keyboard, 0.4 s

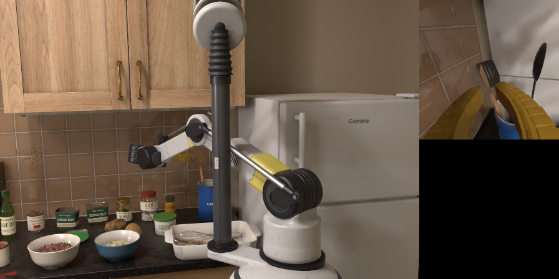R -99 347 1819, 75 19 63, 65 -3 -76, 23. Camera 625, 0 15 99, 100 2 0

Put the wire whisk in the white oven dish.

> d2 f2 w15 k3 e2 l7 x1
